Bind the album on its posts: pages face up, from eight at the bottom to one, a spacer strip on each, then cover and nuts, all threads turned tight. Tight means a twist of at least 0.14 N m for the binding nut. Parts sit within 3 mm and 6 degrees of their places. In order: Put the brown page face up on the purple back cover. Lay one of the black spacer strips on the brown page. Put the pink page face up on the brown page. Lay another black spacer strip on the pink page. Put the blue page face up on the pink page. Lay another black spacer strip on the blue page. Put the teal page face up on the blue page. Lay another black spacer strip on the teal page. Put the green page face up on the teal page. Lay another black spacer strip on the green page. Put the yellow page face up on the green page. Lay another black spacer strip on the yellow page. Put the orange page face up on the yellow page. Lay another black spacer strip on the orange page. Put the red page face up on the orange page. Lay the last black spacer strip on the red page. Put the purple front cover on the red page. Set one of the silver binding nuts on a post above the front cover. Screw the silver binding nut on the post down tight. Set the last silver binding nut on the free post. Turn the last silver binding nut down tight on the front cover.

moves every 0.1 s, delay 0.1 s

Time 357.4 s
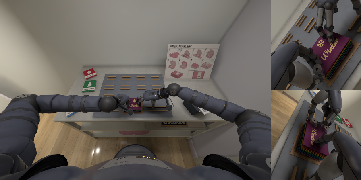C552 R520643325485599503403485517096t516491624i524603625m506602625r490540566l479539559e618594279 L486641320499600500456500410017t517469624i523437625m506437624r490458556l478458551e394585292 E500552

L501500500500510500500t498473489e495490500
Rm499498502
L502500500499502500500
hold
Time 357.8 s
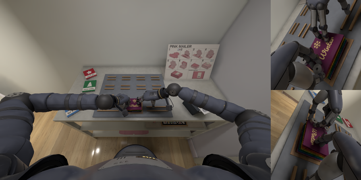C552 R520643325485599503403485517096t516491624i524603625m506602625r490540566l479539559e618594279 L486641320500600501443500418016t519469624i524437625m506438624r490457556l478458551e392582291 E500552

Rm500498501 Lt495473489
hold
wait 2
L501500500500504500500t494473489
L502500500500508500500
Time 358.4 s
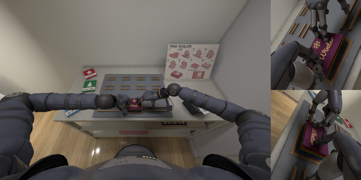C552 R520643325485599503403484517096t516491624i524603625m506602626r490540566l479539559e618594279 L486641320500600500443500418016t519469624i524437625m506438624r490457556l478458551e392581291 E500552

L502500500500511500500
Rm500499500 L501500500500511500500t492473489m500509496
L501500500500508500500
hold
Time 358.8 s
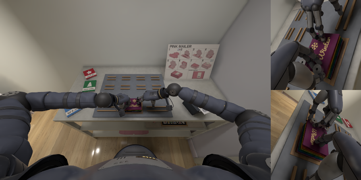C552 R520643325485599503403484517096t516491624i524603625m506602626r490540566l479539559e618594279 L486641320500600500433500426016t519468624i525437625m505438624r490457556l478458551e390579291 E500552

hold
Lt495481493i498509497m501508497
Rm500498501 Lt497493498i499503499m500503499
Lt500501500i500499500m500500499
Lt500502500i500497500m500499500
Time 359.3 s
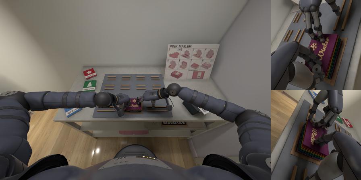C552 R520643325485599503403485517096t516491624i524603625m506603625r490540566l479539559e618594279 L486641320500600500431500428016t519469624i524438625m505436625r490457556l478458551e390579291 E500552

Rm500497501 Lt500503500i501496500m500498500
Lt500503500i500495500m500496500
Lt497507500i500495500m501493500r500502504l500501501
Li499496500m501495500r500501503l501502505
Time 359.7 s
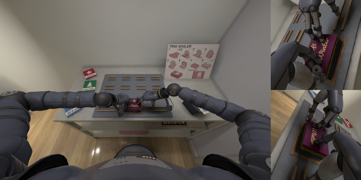C552 R520643325485599503403485517096t516491624i524603625m506603625r490540566l479539559e617594279 L486641320500600500431500428023t519472624i525434625m505434624r490457556l478458551e390579291 E500552

Lt497504500i499497501m501498501r500502507l500501504
Rm500496501 Lr500500504l500501503
Lt498500500r500500504l500500502
Lr500500502
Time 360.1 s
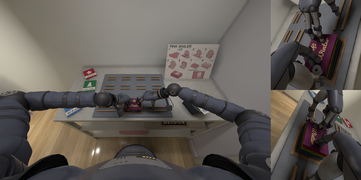C552 R520643325485599503403485517096t516491624i524603625m506603625r490540566l479539559e617594279 L486641320500600500431500428033t516478624i524430625m506429625r490459562l478460555e390578291 E500552

Li500499500r500500502l501500502
Lr500500502
Rm500496501 Li500498500r500500502l500500502
Lr500501501
Lr500501501l500500501
R501502500 Lt500505500i500493500m500494500
R501500500 Li500492500
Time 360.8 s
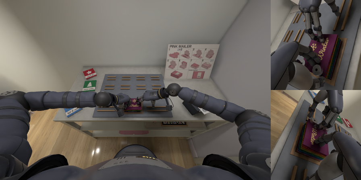C552 R520643325485599503403485517096t516491624i524603625m506603625r490540566l479539559e617594279 L486641320500600500431500428034t515478624i524429625m506429625r490460566l478460559e390578291 E500552

R501492500m500496501 L500499500i500492500
R501481500 L500496500
R505471500m500501499 L500487500i500499500
R512467500m500503499 L500476500i500502500
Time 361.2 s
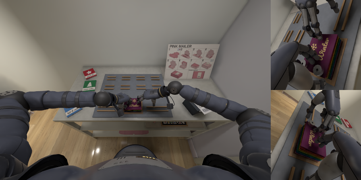C552 R521638325486599502402486517095t516491624i524603625m506599626r490540566l479539559e618592280 L486640320500600500431500428045t515482624i524421625m506424625r490460566l478460559e390578290 E500552

R521467500 L495466500t500509500i500494500m500491500
R530469500 L486461500t500515500i500488500m500486500
R534476500 L474461499
R532485500 L462466499e470470469
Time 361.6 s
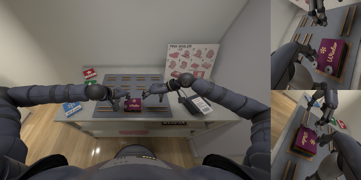C552 R531624325486599503402486517096t516491624i524603625m506602625r490540566l479539559e624585277 L481625320500600500431500428065t515493624i524413625m506413626r490460566l478460559e386571289 E500552

R525493500 L457476499
R515498500 L459487500
R507500500 L468495500
L481499501
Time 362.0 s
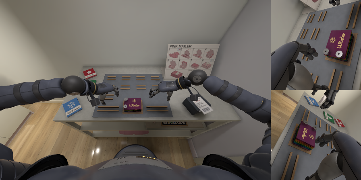C552 R540621325486599502402486517096t516491624i524603625m506602625r490540566l479539559e630580271 L465616320500600501431501428073t515497624i524409625m506410625r490460566l478460559e374561275 E500552

L491501501
hold
hold
hold
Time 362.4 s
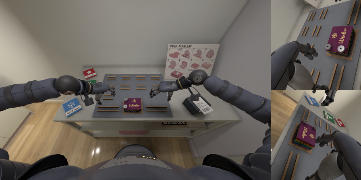C552 R541621325486599502402486517096t516491624i524603625m506602625r490540566l479539559e630579270 L461616320500600500431500428073t515497624i524409625m506410625r490460566l478460559e371560269 E500552

hold
hold
hold
hold
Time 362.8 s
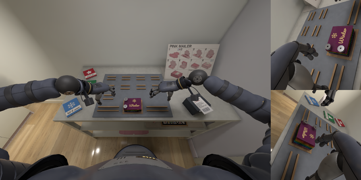C552 R541621325486599502402486517096t516491624i524603625m506602625r490540566l479539559e630579270 L461616320500600500431500428073t515497624i524409625m506410625r490460566l478460559e371560269 E500552

hold
hold
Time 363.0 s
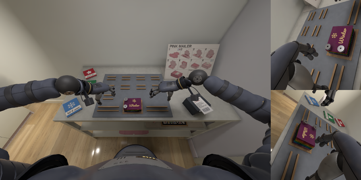C552 R541621325486599502402486517096t516491624i524603625m506602625r490540566l479539559e630579270 L461616320500600500431500428073t515497624i524409625m506410625r490460566l478460559e371560269 E500552

hold
hold
hold
hold
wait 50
done
